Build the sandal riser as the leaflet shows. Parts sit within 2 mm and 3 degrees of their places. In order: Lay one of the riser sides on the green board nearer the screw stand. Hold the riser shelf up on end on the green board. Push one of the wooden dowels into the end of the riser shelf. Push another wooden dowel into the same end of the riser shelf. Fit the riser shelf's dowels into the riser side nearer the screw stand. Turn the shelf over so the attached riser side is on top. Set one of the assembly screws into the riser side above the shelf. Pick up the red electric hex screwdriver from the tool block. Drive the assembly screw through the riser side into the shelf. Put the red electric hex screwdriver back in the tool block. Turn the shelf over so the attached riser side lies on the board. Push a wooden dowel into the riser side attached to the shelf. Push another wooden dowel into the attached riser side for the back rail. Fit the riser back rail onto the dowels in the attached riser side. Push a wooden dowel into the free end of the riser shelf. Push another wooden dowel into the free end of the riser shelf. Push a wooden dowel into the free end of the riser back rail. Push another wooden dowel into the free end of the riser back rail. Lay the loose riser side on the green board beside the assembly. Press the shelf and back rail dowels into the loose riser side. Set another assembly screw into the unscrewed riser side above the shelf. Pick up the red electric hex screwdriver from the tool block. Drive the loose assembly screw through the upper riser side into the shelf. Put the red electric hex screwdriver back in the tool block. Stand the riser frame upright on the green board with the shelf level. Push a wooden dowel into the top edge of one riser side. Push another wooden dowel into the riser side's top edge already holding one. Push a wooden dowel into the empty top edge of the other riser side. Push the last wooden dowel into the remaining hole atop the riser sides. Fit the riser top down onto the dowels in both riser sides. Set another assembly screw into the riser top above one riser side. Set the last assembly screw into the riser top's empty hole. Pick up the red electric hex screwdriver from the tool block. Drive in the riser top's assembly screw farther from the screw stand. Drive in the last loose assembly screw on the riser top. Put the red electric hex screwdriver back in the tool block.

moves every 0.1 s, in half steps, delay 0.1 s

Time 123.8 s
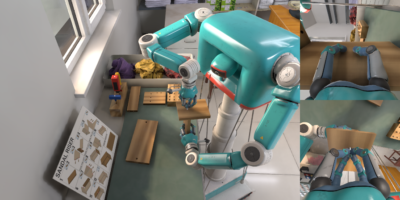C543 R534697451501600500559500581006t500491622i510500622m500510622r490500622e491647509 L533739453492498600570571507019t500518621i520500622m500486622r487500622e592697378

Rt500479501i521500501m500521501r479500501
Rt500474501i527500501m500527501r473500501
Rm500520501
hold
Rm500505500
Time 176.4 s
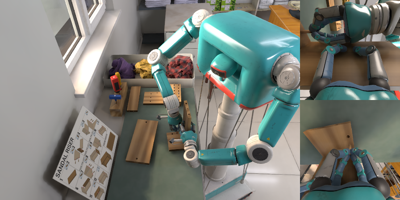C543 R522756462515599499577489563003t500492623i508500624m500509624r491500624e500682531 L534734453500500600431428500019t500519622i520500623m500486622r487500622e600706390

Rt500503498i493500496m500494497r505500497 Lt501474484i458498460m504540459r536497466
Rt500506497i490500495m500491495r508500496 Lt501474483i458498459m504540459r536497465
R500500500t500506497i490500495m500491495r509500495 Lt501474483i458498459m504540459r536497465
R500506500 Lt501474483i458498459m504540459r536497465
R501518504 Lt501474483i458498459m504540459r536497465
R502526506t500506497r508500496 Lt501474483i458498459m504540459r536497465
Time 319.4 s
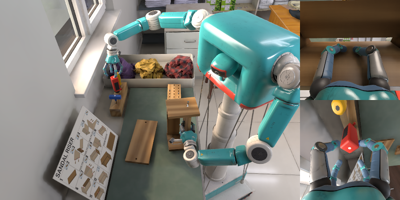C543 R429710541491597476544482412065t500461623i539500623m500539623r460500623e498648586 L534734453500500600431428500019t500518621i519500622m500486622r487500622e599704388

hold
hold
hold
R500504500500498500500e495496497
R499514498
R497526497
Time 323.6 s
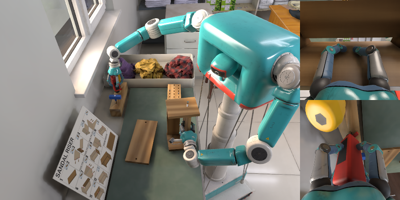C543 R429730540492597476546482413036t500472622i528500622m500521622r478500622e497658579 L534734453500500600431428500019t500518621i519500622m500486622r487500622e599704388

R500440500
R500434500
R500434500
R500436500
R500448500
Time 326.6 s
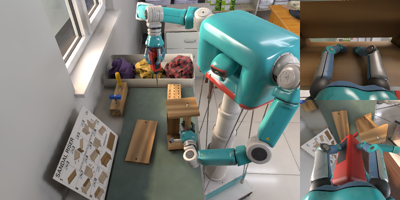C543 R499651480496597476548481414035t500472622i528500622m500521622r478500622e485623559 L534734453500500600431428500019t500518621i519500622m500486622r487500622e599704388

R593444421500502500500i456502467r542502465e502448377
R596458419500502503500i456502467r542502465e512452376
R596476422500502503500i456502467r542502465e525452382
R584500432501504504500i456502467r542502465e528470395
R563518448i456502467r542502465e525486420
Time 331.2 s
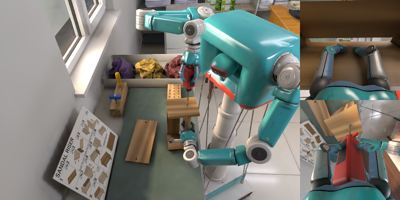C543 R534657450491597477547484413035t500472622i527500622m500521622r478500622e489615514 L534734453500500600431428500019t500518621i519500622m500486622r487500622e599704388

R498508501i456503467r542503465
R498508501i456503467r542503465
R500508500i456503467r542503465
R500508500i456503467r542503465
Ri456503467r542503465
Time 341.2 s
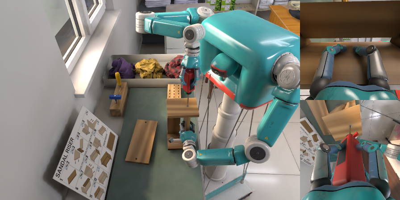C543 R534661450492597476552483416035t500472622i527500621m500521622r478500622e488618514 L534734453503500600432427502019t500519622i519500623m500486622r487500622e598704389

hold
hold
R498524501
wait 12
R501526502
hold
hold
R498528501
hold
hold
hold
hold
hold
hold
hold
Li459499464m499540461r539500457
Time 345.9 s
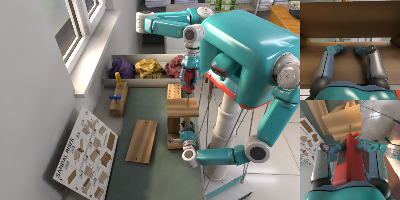C543 R534661450492597476552483416035t500472622i527500621m500521622r478500622e488618514 L534734453503500600432427502019t500519622i519500623m500486622r487500622e598704388

Lm499540462
Lm499540462
Lm499540462
Lm499540462
R502498499 Lm499540462
R502496499498500501500 Lm499540462
R503492500 Lm499540462
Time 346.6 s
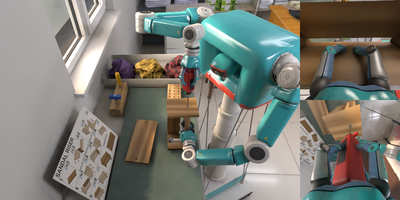C543 R534661450492597476553483417035t500472622i527500622m500521622r478500622e488618514 L534734453504500600432427503019t500519622i519500623m500486622r487500622e597704389

R501490502497498500500 Lm499540462
Li459500463m499540461
R501490502 Lm499540461
R503492500 Lm499540461
L503496500m499540461
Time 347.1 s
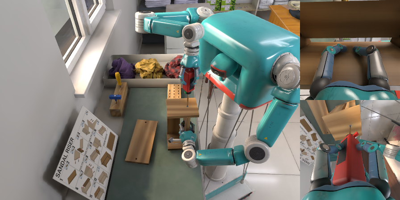C543 R534660450493597475554483417035t500472622i527500622m500521622r478500622e488618515 L534734453503500600432427502019t500518622i519500623m500486622r487500622e597704388

Lm499540461
Lm499540461
Lm499540461
Lm499540461
R506496501 Lm499540461
Lm499540462
Lm499540462
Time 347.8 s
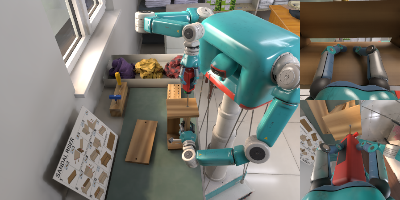C543 R534660450493597475554483417035t500472622i527500622m500521622r478500622e488618515 L534734453503500600432427502019t500518622i519500623m500486622r487500622e598704388

Lm499540462
Lm499540462
R503494500 Lm499540462
R503488500500500500500 Lm499540462
R500478503 Lm499540462
R490464513499506498500 Lm499540462
R473454527499514496500 Lm499540462
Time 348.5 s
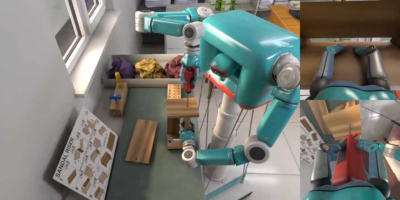C543 R534658450493597476554483417035t500472622i527500622m500521622r478500622e488617515 L534734453503500600432427502019t500518622i519500623m500486622r487500622e598704388

R446456547501520494500 Lm499540462
R424464565502526493500 Lm499540462
R410482576502528493500 Lm499540462
R405500580503526495500 Lm499540462
R407516582503522497500 Lm499540462
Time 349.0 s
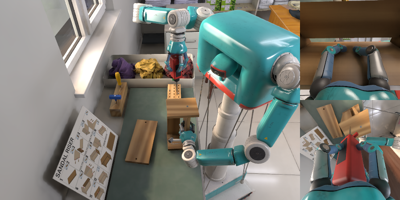C543 R518650463493597477536481409035t500472622i527500622m500521622r478500622e484615535 L534734453503500600432427502019t500518622i519500623m500486622r487500622e598704388

R407526582503520500500 Lm499540462
R408536580501518502500 Lm499540462
R410542579501518502500 Lm499540462
R411546578500516503500 Lm499540462
R413548577500514503500 Lm499540462
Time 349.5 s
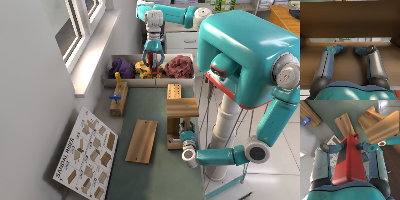C543 R492658485491598480518482403035t500472622i527500622m500521622r478500622e487623565 L534734453503500600432427502019t500518622i519500623m500486622r487500622e598704388

R416550577501514504500 Lm499540462
R416554577501512504500 Lm499540462
R417556576500512503500e532508552 Lm499540462
R417558576500512503500i456500467r542500465 Lm499540462
R419560574501512504500 Lm499540462
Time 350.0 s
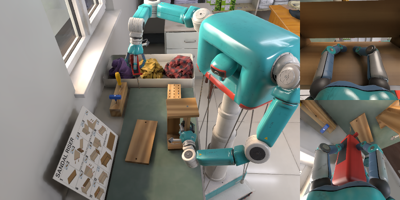C543 R467674505486597481506482402035t500472622i527500622m500521622r478500622e496628584 L534734453503500600432427502019t500518622i519500623m500486622r487500622e598704388

R419562574501510504500 Lm499540462
R420562573500510503500 Lm499540462
R421564575500510503500 Lm499540462
R423564573498510504500 Lm499540462
R425564569498508504500 Lm499540462
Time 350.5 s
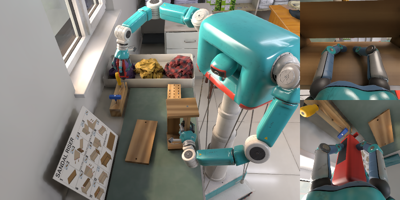C543 R445692525482597483497482402035t500472622i527500622m500521622r478500622e500633590 L534734453503500600432427502019t500518621i519500623m500486622r487500622e598704388

R436560558500508503500 Lm499540462
R453552544 Lm499540462
R473536524501504502500 Lm499540462
R490518510 Lm499540462
R500504503 Lm499540462
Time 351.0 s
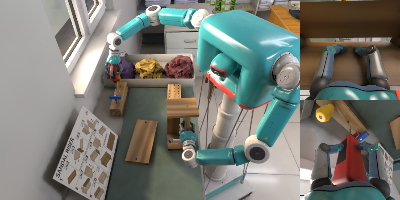C543 R429708539479596483491481402035t500472622i527500622m500521622r478500622e499642588 L534734453503500600432427502019t500518621i519500623m500486622r487500622e598704388

Lm499540462
Lm499540462
Lm499540462
Lm499540462
Lm499540462
Lm499540462
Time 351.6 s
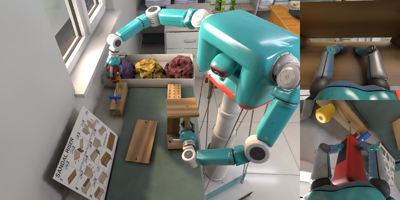C543 R428709539479596484491481402035t500472622i527500622m500521622r478500622e499642588 L534734453503500600432427502019t500518621i519500623m500486622r487500622e598704388

R502492499 Lm499540462
Lm499540462
Lm499540462
Lm499540462
Lm499540462
R504496502 Lm498540462
R505500503 Lm498540462
R508508506 Lm498540462
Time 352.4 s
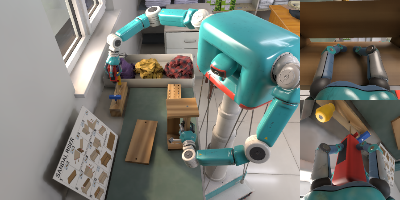C543 R428709539479596484491481402035t500472622i527500622m500521622r478500622e499642588 L534734453503500600432427502019t500518621i519500623m500486622r487500622e598704388

R509514508502498499500 Lm498540462
R509518511504498499500 Lm498540462
R506520508e497506497 Lm498540462
R504520505e496506495 Lm498540462
R504514502e497506497 Lm498540462
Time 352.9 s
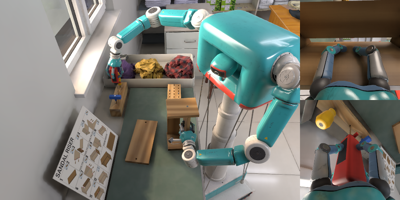C543 R430714541480597485492483402035t500472622i527500622m500521622r478500622e499644588 L534734453503500600432427502019t500518621i519500623m500486622r487500622e598704388

R503510500e496506495 Lm498540462
R503504500i456499466m501459465r542499465 Lm498540462
R503500500 Lm498540462
Lm498540462
Lm498540462
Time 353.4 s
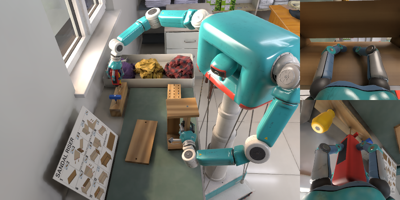C543 R430718541480597485492483402035t500472622i527500622m500521622r478500622e499645587 L534734453503500600432427502019t500518621i519500623m500486622r487500622e598704388

R501494502 Lm498540462
Lm498540462
Lm498540462
R503498500 Lm498540462
R503504500 Lm498540462
R503516500 Lm498540462
R503528500 Lm498540462
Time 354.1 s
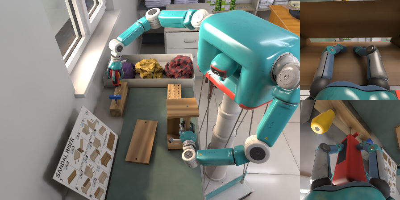C543 R430719541480597485492483402035t500472622i527500622m500521622r478500622e499646587 L534734453503500600432427502019t500518621i519500623m500486622r487500622e598704388

R503534500 Lm498540462
R504536502 Lm498540462
R503530500 Lm498540462
R503522500 Lm498540462
R503514500 Lm498540462
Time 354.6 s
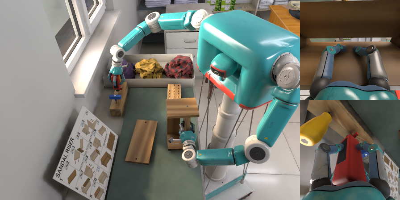C543 R429729541480597485491483402035t500472622i527500622m500521622r478500622e499651585 L534734453503500600432427502019t500518621i519500623m500486622r487500622e598704388

R503506500 Lm498540462
Lm498540462
Lm498540462
Lm498540462
Lm498540462
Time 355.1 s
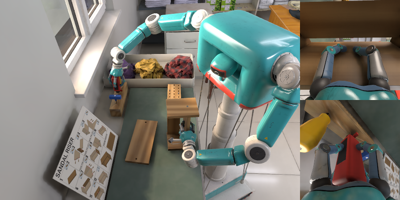C543 R429731541479597485492483402035t500472622i527500622m500521622r478500622e499653584 L534734453503500600432427502019t500518621i519500623m500486622r487500622e598704388

Li458500462m498540462
R503498500t500518492i473499487m501475486r525499486 Lm498540462
Rt500499500i499500500m500499500r501500500 Lm498540462
Rt500499500i501500500m500501500r499500500 Lm498540462
Rt500498500i502500500m500502500r498500500 Lm498540462
R503498500t500497500i503500500m500503500r498500500 Lm498540462
Rt500492500i507500500m500512500r488500500 Lm498540462
R501492502498498501500t500488501i512500500m500518500r481500500 Lm498540462
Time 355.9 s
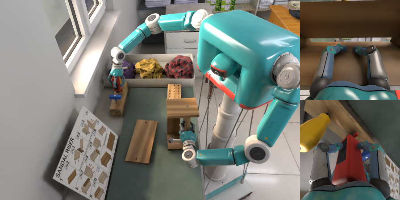C543 R430731541480597485492483402043t500468622i531500622m500525623r475500623e499653584 L534734453503500600432427502019t500518621i519500623m500486622r487500622e598704388

R501482502t500492501i509500500m500515500r484500500 Lm498540462
R501464502t500497500m500509500r492500500 Lm498540462
R500444500 Lm498540462
R502430499t500501500 Lm498540462
R501422502 Lm498540462
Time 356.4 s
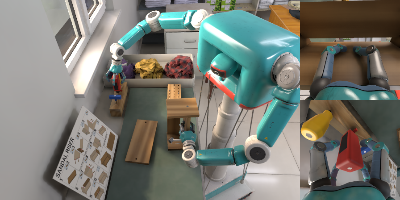C543 R430723541479597484493482402067t500460623i540500622m500540623r459500623e499649586 L534734453503500600432427502019t500518621i519500623m500486622r487500622e598704388

R501432502 Lm498540462
R503450500 Lm498540462
R503472500 Lm498540462
R500486500 Lm498540462
Rt500499500 Lm498540462
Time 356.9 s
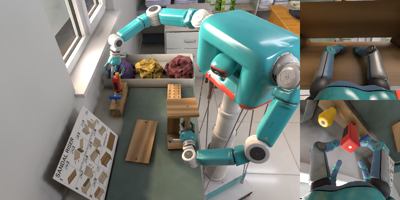C543 R430710541479597484493483402067t500460623i541500622m500540623r459500623e500642589 L534734453503500600432427502019t500518621i519500623m500486622r487500622e598704388

Lm498540462
Lm498540462
Lm498540462
Lm498540462
Lm498540462
R501498502 Lm498540462
Lm498540462
Lm498540462
Lm498540462
R506496501500502500500t500504500i496500500m500496500r504500500 Lm498540462
R518490500503502497500t500512500i488500500m500488500r512500500 L501488502m498540462
R540480501503502495500 L500476500500500503500m498540462
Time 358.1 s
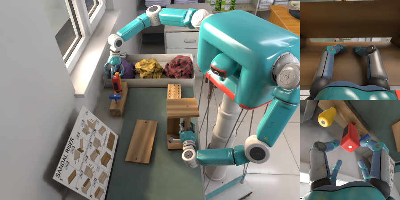C543 R430710541479597485492483402065t500461623i539500622m500539623r461500623e500642589 L534734453503500600431427502019t500518621i519500623m500486622r487500622e598704388

R570472500504504489500t500512500i489500500m500488500r512500500e520466528 L497462500499498508500m498540462
R600472499506504482500t500512500i489500500m500488500r512500500e524458532 L494454499500494516500m498540462
R619486501508504481500t500511500i489500500m500489500r512500500 L487458500500488531500m498540462
R627506500508506481500t500510500i489500500m500489500r511500500 L480468498495484545500m498540462
R625524501507506484500t500505500i496500500m500495500r505500500 L473476499492480553500m498540462
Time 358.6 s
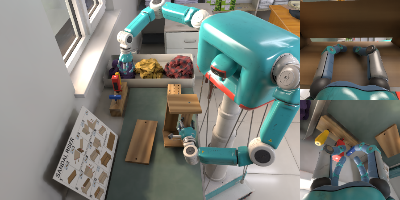C543 R454706541491599491487490401029t500480623i522500623m500522623r478500623e505634596 L531726453496502600444417499019t500518621i519500623m500486622r487500622e601704385

R622542504507506486500t500503500i496500500m500495500r505500500 L472488500490474554500m498540462
R619552506505506491500t500503499i496500499m500496498r505500498 L473496502487472554500m498540462
R619556506505506493500t500511495i485500493m500484492r516500492 L476502502483470555500m498540462
R618558509505506496500t500502499i497500499m500497499r504500499 L476508502479470553500m498540462
R617560510503506497500t500507497i489500495m500489495r511500495 L477514503478470552500m498540462
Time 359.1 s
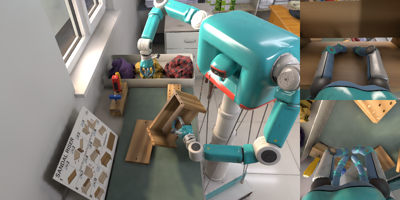C543 R486719542500600497480497402008t500489621i512500620m500510620r490500620e512632602 L523726453470506595490401502019t500518621i519500623m500486622r487500622e609708389

R617560513502506499500t500494503i505500504m500507504r493500504 L478518505475470549500m498540462
R617558513501504502500 L483524504474468547500t500472480m498540462
R612554514501504502500 L484528503471468547500m498540462
R604548513501504502500t500498501 L485534504468470547500m498540462
R579534511501504502500 L485538504467472545500m498540462
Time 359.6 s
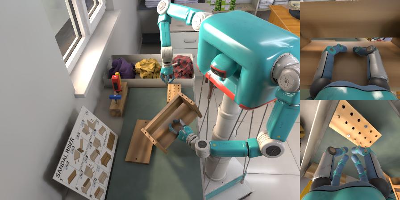C543 R516736546500600499476499403017t500484623i514500623m500515623r486500623e518641606 L516734453440507580529409529019t500518621i519500623m500486622r487500622e618712400

R552520507i501500500 L487540506469474541500m498540462
R525508503 L491540505475480533500m498540462
R508502501 L495536504482488525500m498540462
L498524501489494514500m498540462
L500512500m498540462
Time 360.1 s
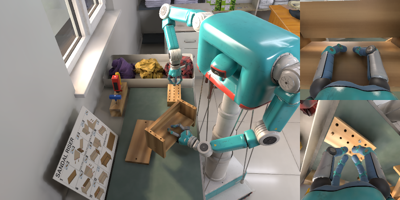C543 R526740547500600499474499403018t500484623i515500623m500515623r485500623e521647608 L513745453424502565545430555019t500518621i519500623m500486622r487500622e620714417

L501502502m498540462
Lm498540462
L501494502m498540462
Lm498540462
Lm498540462 B500500501
Lm498540462 B498500511
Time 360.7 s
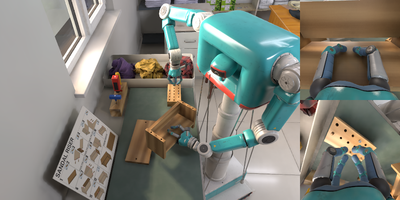C543 R526740547500600500474499403018t500484623i515500623m500515623r485500623e521647608 L512747453424502565546430555019t500518621i519500623m500486622r487500622e619714418

Lm498540462 B495500528
R501496502 Lm498540462 B493500545
Lm498540461 B492501552
R499498498 L500494497500498500500m498540461 B493502549
Lm498540461 B495503536
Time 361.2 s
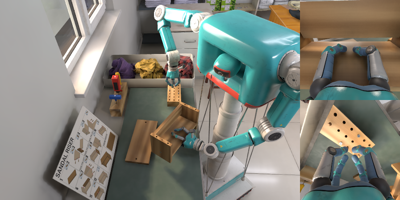C543 R522740541500600499484499401018t500484623i515500623m500515623r485500623e511647601 L518747446418502557540430560019t500518621i519500623m500486622r487500622e627714422

Lm498540461
R501498502 L501494504m498540461
L501494504m498540461
R504496502 Lm498540461
Lm498540461
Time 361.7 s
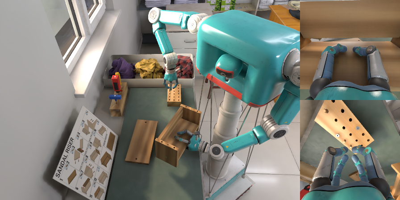C543 R519740537500600500490500400018t500484623i515500623m500515623r485500623e504647596 L521747442414502551535430562019t500518621i519500623m500486622r487500622e632714425

R501498502 Lm498540461
Lm498540461
Lm498540461
Lm498540461
Lm498540461
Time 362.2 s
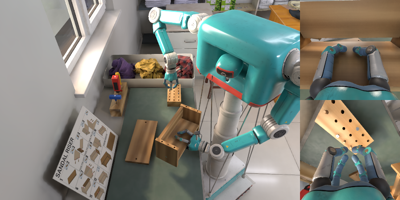C543 R519740537500600499490499400018t500484623i515500623m500515623r485500623e505647596 L521747442414502551535430562019t500518621i519500623m500486622r487500622e632714425

Lm498540461 B500500500
L500500500m498540461
L499506498m498540461
L495512494499500498500m498540461
L492518491m498540461
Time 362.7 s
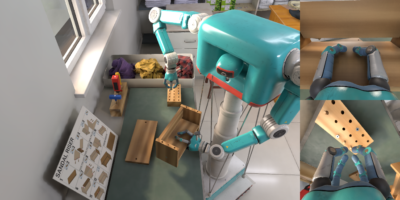C543 R519740537500600499490499400018t500484623i515500623m500515623r485500623e505647596 L521748442414502551535430562019t500518621i519500623m500486622r487500622e631714425

L492522491499498498500m498540461
L494524492499498498500m498540461
L494520492499500498500m498540461
L496518495499500498500m498540461e475496510
L497510497m498540461e476494527
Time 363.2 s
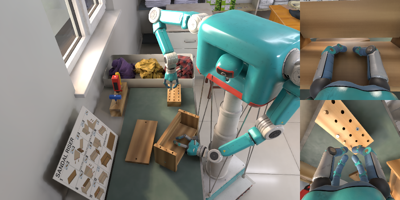C543 R519740537500600499490499400018t500484623i515500623m500515623r485500623e505647596 L519755440414505551534431564019t500518621i519500623m500486622r487500622e625713424

L501506502m498540461e481494531
L503502503m498540461e488496520
Lm498540461e495500509
L503496500502500499500m498540461
Lm498540461
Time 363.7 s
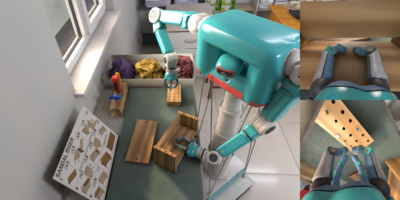C543 R519740537500600499491499400018t500484623i515500623m500515623r485500623e505647596 L518758439414505550534431564019t500518621i519500623m500486622r487500622e621712430

Li458500461m498540461
Lm498540461
Lm498540461r539500458
R500500500 Lm498540461
R497506497 Lt499472481m498540461
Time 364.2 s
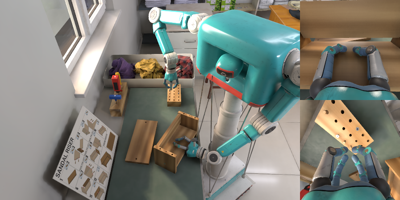C543 R519740537500600499491499400018t500484623i515500623m500515623r485500623e505647596 L519758439414505550533431564018t500518621i519500623m500486622r487500622e621712430

R495512494 Lm498540461
R491518489 Lt499472481m498540461
R491520486 Lt499472481m498540461
R491518489 Lt499472481m498540461
R495514494 Lt499472481m498540461
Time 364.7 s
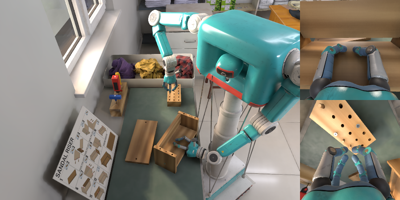C543 R517744535500600499491499400018t500484623i515500623m500515623r485500623e504651595 L519758439414505550533431564018t500518621i519500623m500486622r486500622e621712430

Lt499472481m498540461
R502500499 Lt499472481m498540461
Lt499472481m498540461
Lt499472481m498540461
R501498502 Lt499472481m498540461
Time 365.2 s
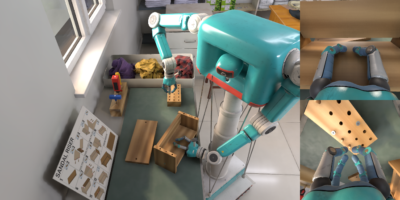C543 R516746533500600499491499400018t500484623i515500623m500515623r485500623e504654594 L519758439414505550533431564018t500518621i519500623m500486622r487500622e621712430

R501506502500502500500 Lm498540461
R501516502 Lm498540461
R500526500 Lm498540461
R500530500 Lm498540461
R503528500 Lm498540461
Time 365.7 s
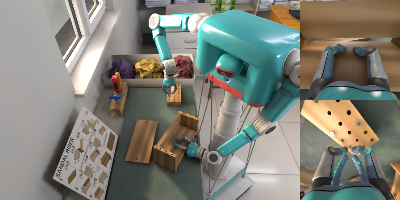C543 R516750533500600500490499401018t500484623i515500623m500515623r485500623e504656593 L519758439414505550533431564018t500518621i519500623m500486622r487500622e621712430

R501520502501500502500 Lm498540461
R501512502 Lm498540461
R501506502 Lm498540461
Lm498540461
Lm498540461
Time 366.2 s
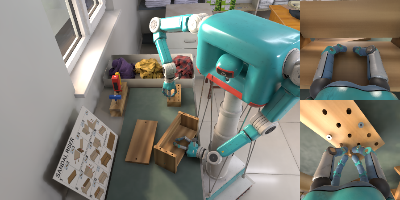C543 R516755534499600500489500401017t500484623i515500623m500515623r485500623e505660592 L519758439414505550533431564018t500518621i519500623m500486622r487500622e621712430

Lm498540461
Lm498540461
Rt500505500i495500500m500496501r505500500 Lm498540461
Lm498540461
Rt500505500i495500500m500495500r505500500 Lt499473481m498540461
